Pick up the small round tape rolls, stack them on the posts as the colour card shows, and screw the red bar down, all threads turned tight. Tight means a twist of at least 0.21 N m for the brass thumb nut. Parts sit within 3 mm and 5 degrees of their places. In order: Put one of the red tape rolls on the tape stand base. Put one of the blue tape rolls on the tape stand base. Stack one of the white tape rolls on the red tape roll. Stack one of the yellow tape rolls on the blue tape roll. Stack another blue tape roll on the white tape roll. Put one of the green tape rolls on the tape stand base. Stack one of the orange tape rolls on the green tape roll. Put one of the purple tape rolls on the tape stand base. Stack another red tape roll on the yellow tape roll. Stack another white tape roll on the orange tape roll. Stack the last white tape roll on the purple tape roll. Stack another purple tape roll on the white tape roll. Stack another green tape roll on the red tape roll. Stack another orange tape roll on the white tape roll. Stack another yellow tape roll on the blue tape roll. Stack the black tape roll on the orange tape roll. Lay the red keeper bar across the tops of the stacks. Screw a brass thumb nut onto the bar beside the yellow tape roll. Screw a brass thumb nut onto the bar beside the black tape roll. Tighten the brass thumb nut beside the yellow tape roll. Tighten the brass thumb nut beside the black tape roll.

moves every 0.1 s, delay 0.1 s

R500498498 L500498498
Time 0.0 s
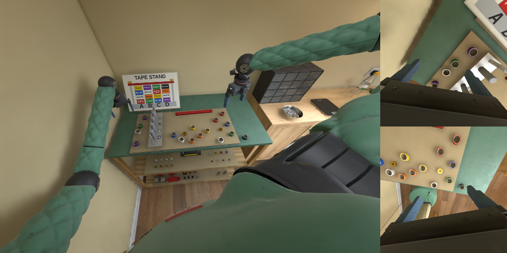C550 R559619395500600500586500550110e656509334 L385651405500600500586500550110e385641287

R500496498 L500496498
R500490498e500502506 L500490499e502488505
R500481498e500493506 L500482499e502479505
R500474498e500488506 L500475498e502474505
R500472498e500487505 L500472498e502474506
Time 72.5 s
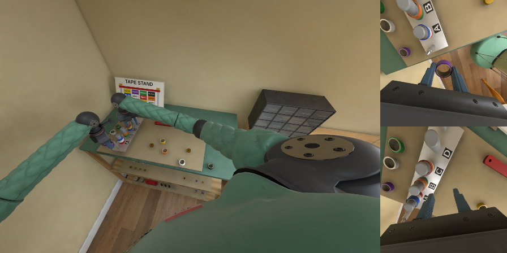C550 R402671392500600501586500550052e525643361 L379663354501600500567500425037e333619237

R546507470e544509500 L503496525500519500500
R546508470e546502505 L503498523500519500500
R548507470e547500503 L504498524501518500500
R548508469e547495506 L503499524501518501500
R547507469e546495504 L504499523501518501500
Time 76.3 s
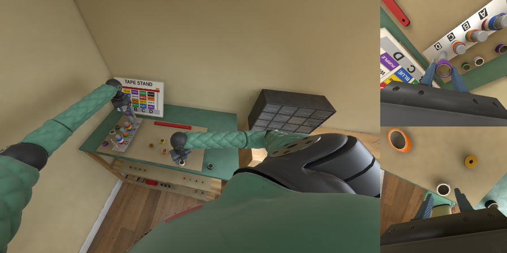C550 R484686338500600500586500551052e609641346 L383663419500600500416500445037e357600294

L500521500e513506508
L500524500
L499519499
L499521498
L499526498
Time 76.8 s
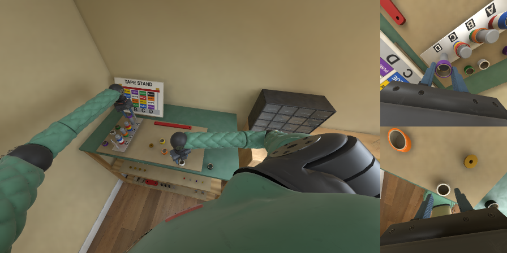C550 R484686338500600500586500550052e609641346 L383674420500600500416500446037e360604295

L500530498
L501533498
L501527499
L499519499501500500510
L499510498501501500509
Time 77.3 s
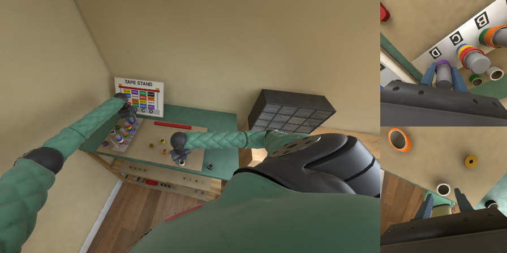C550 R484686338500600500586500551052e609641346 L383690420500600500416500445037e365610295

L500503498
L500498499500500500500
L500495499
L500482499
L500466498
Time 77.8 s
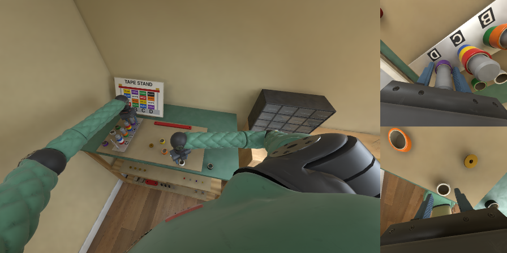C550 R484686338500600500586500551052e609641346 L383691419500600500416500446046e364610295

L499454498e492480505
L499447498
L497444497
L491452493500500500506
L476474484
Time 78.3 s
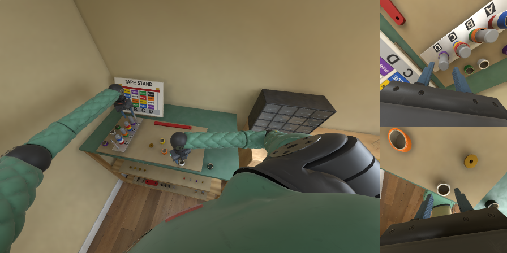C550 R484686338500600500586500551052e609641346 L382666419500600500416500446046e356599293

L464501475
L457517471
L457522471
L462528474e490509482
L466532477e494510486
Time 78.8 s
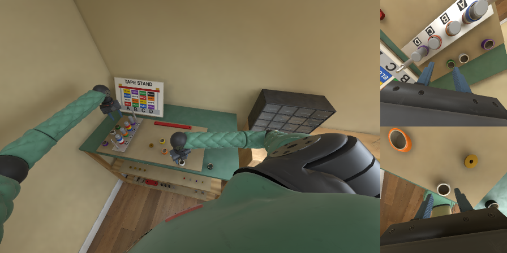C550 R484686338500600500586500551052e610641346 L363670406500600500416500446046e345602279

L474531481e499511491
L478528484
L484520488
L488515491
L494507495
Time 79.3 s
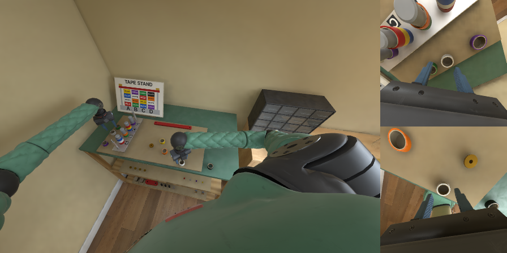C550 R484686339500600500586500551052e610641346 L351685398500600500416500446052e343607273

L498501498
hold
hold
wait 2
L500508498
L500516498
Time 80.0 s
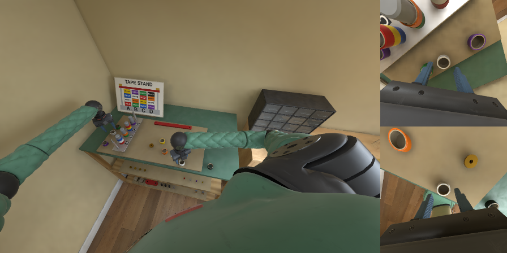C550 R484686339500600500586500551052e610641346 L350686398500600500416500446052e343608273

L500519499
L500516499
L500512498
L500507498500500500477
L501503499
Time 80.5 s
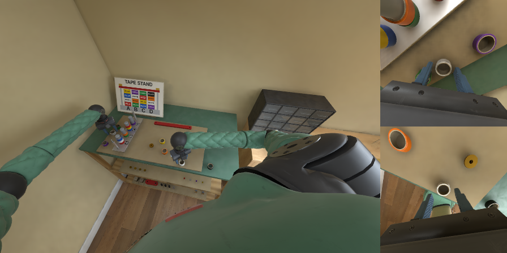C550 R484686339500600500586500551052e610641346 L350695398500600500416500446052e346611273

L501501499
hold
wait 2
L500498499
L500490499
L502480498
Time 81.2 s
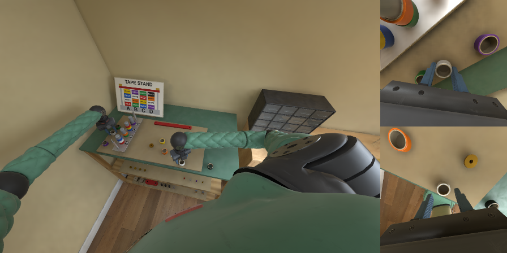C550 R484686339500600500586500551052e610641346 L350696398500600500416500446037e346611274

L508467496500498500500
L516460494500496500500
L524459491500495500500e493488500
L531461489500494499500
L534464489500493499500
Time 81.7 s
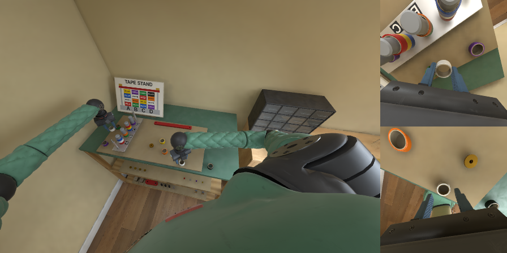C550 R484686339500600500586500551052e610641346 L358678396500600500419500441037e340605270

L535469489499493499500
L534475489499493500500
L529481490500494500500
L523487492500496500500
L516490494500497499500
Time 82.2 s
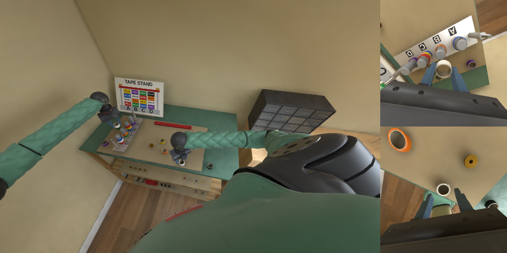C550 R484686339500600500586500551052e609641346 L375665391500600501427500432037e338604269

L509494496
hold
hold
hold
R500508499 L499510499
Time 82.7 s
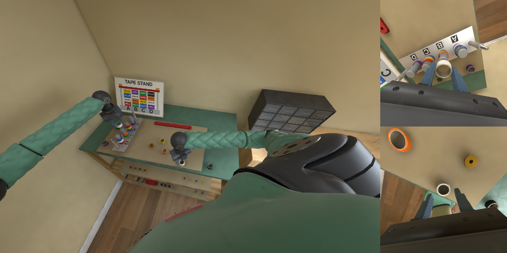C550 R484686339500600500586500551052e609641346 L378663390501600500428501431037e339605269

R500516498 L499521500
R500519498 L500523499
R500515499 L500517499
R500512499 L500519499
R500509498500500500477 L500522498
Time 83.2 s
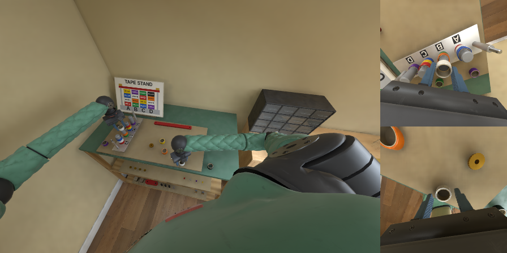C550 R484695339500600500586500551052e610643344 L378674390501600500428501430037e341609269

R500505498 L500520498
L499515499500500501510
L499509499500500500509
R500499499 L500503499500500500500
hold
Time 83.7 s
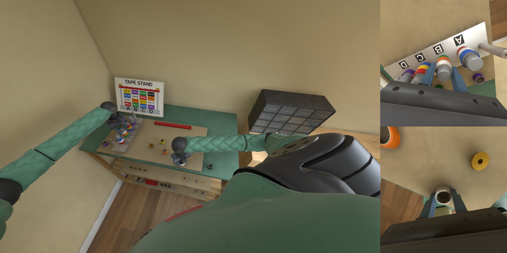C550 R484696338500600500586500551037e610643343 L378682390500600500428500431037e343612269

R499497499 L500496498
R498488500500499500500 L500482498
R494479503500497500500 L498467498500499500500
R483475512500492500500 L492463495500494500500
R471476522500486500500 L484468491500489500506
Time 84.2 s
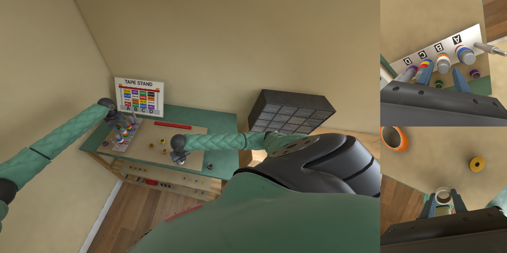C550 R481689341500600500583500555037e606642347 L377671390500600500431500428046e340608268

R464481528500483500500 L478482488500485500500e491493492
R461486530501482500500 L474496486500483500500
R460488532501481500500 L473505485500481500500
R461488531500481500500 L473508485500481500500
R460488531500481500500e457489525 L473513485500481500500
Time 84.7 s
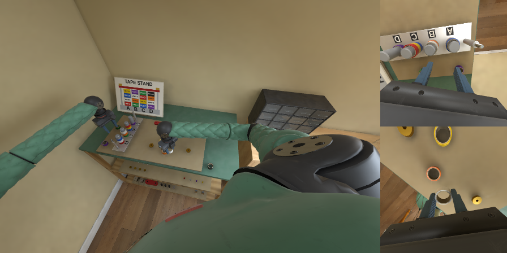C550 R461682357500600500560500580037e586640360 L364669383500600500457500410052e335607259

R462489529501481500500e458488524 L474517485500482500500
R462489531501481501500e459488522 L474521485500482500500
R462489530500481501500 L475523486500482500500
R461488531500482500500 L477522487500483500500
R462489531500482500500 L481518489500486500500
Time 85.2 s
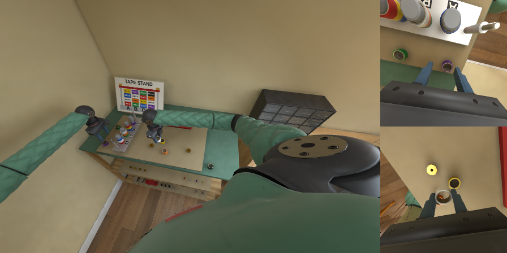C550 R440677374501600500529500596037e566633371 L350681376500600500488500401052e334612250

R461489532500481501500 L486513492501489500500
R463489530501481501500 L492509495500493501500
R463488531501481501500 L496503496500496501500
R462488532501481500500
R463489530500482500500 L501498499
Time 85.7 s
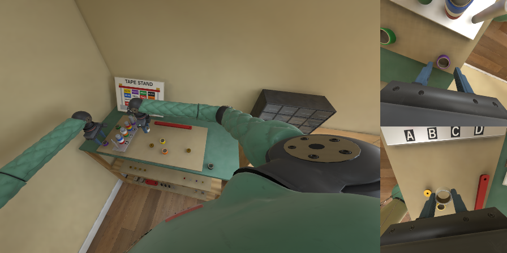C550 R419672391501600500494500600037e545625378 L346686373500600500501500400052e334614247

R462488531500481501500
R463488531501481501500
R463488532501481501500
R464489530501482500500
R465489529501482500500e450476500
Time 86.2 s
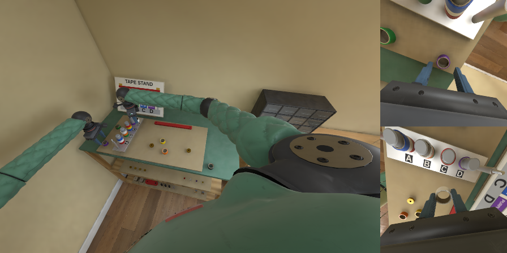C550 R399667407501600500460501592037e523614381 L346686373500600500500500400052e334614247

R467489527501484501500e452477498
R473491523500487501500e458481495
R480493517500489501500
R487494512501492501500
R495496506
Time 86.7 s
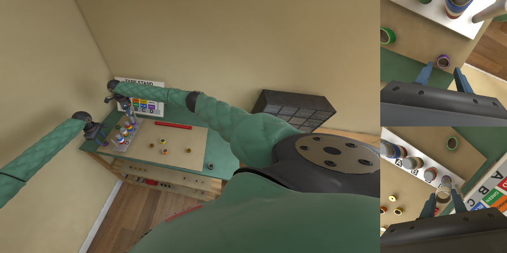C550 R385663419500600500439500580037e507605380 L347686373500600500500500400052e335614247

R500498501500499500500
hold
hold
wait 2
L502498500
R502498499 L502498501
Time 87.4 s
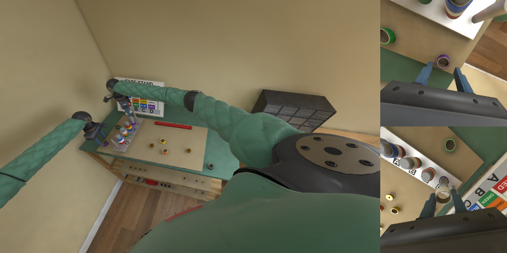C550 R384663419500600500439500579037e506604380 L347686373500600500500500400052e334614247

hold
hold
hold
R502509500 L502507499
R502519501 L502516499
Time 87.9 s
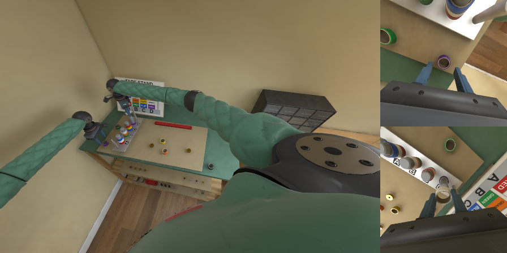C550 R384665419500600500439500579037e506605380 L347687373500600500500500400052e335615247

R502522500 L502519499
R501517500 L501515500
R502516500 L501511500
R502518499 L502507500500501500477
R502523499 L502503499
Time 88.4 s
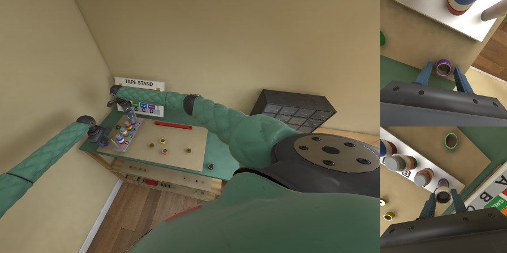C550 R385676419500600500439500579037e505610377 L347696373500600500500500400052e337618248

R502526499 L501501499
R501523499
R501517499500500500510
R501508499500500500509
R502502500
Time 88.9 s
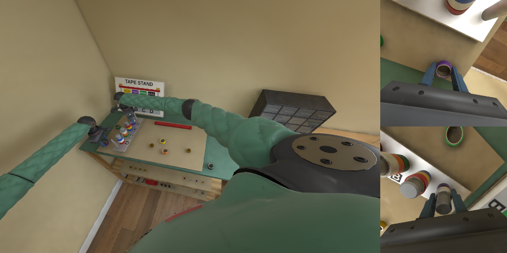C550 R385687419501600499439501579047e503614374 L347696373500600500499500400037e337618248

hold
R502496500
R501482499e491491501
R501466499e494485505 L501498500
R502451499e496481508 L502490500500499500500
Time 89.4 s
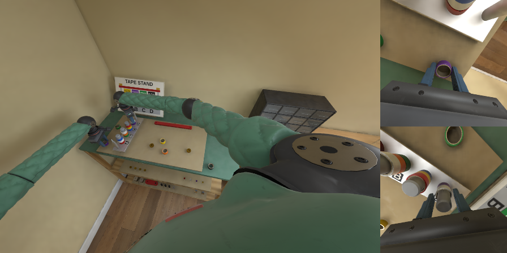C550 R385680419500600500439500579046e505611377 L347696373500600500500500400037e337618248

R504448497500502500500e499482508 L505480501500498500500
R515461487500508500500 L512468504500494500500
R527481477500514500500 L520462509500490500500
R534498472500517500500 L528461513500487500500e507494523
R535506471499519500506 L534464515500484500500e510496526
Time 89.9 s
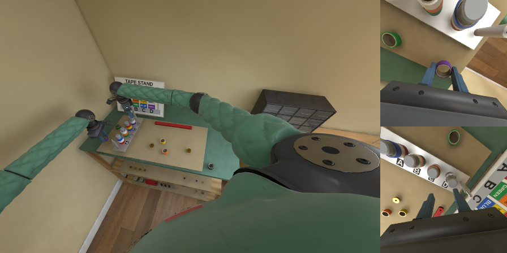C550 R394665412500600501453499588046e518610382 L354681377500600500513500401037e337615251

R535511470499519500500 L535468516500483500500e513499528
R534512469499519500500 L534471517500483500500e515501529
R534511469500519500500 L533475516500483500500e516502529
R534511470500520500500 L532478515500483500500
R535511469499520500500 L529483512500485500500
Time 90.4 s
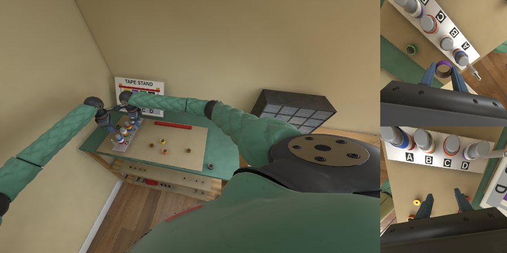C550 R411671396500600501487499599052e537622379 L371667385500600500543500410037e341614261

R534510469499519500500 L525487511500488500500
R534510470499519499500 L518491508500491500500
R534511470499518499500 L513492506500494500500
R534511470500518500500e528515488 L506495502500497500500
R533510471500519500500
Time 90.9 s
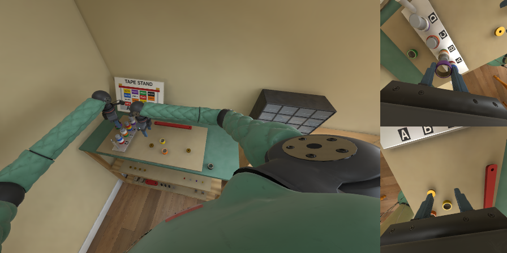C550 R429677381500600500521500598052e555632373 L379663390500600500556500417037e345615267

R534510470500519500500 L501499499
R534511469500519500500
R533510470499518500500
R532509471499518499500
R528508475500516499500
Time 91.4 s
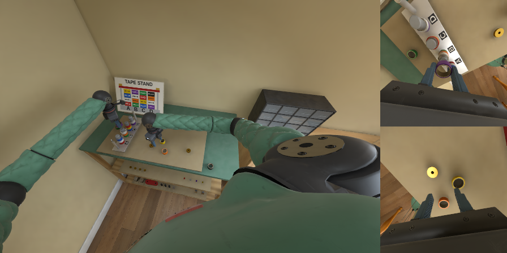C550 R446683366500600500554500584052e572640364 L379663390500600500556500417037e345616268

R523507478500513500500
R519505483500510500500
R514504488500508500500
R506501493
hold
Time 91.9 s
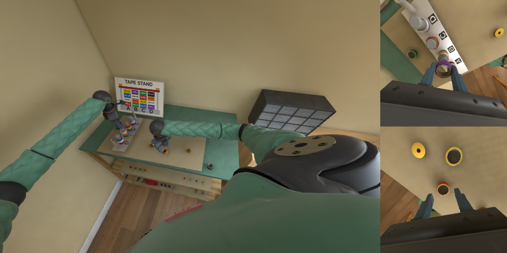C550 R455686358500600500567500574052e580644359 L379663390500600500556500417037e344616268

hold
hold
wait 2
L499498498
R499499499
hold
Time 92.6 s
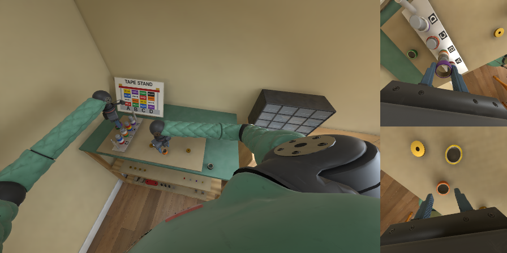C550 R455686358500600500567500574052e580644359 L378663390500600500556500417037e344616268

hold
hold
L501508498
L501517498
L501518499
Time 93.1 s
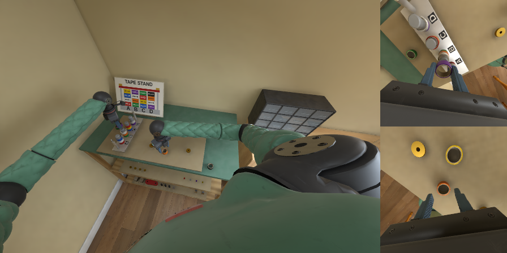C550 R454686358500600500567500574052e580644359 L379667390500600500556500417037e345617267

L500514499
L500513498
L500513498
L500511499
L500510499500500500510
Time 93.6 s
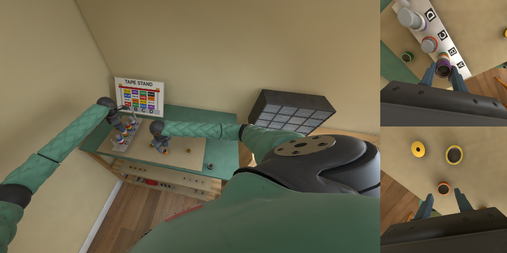C550 R454686358500600500567500574052e580644359 L379675390500600500556500417037e347620267

L500506499500500500509
hold
hold
L500497499500499500500
L497486501500497500500
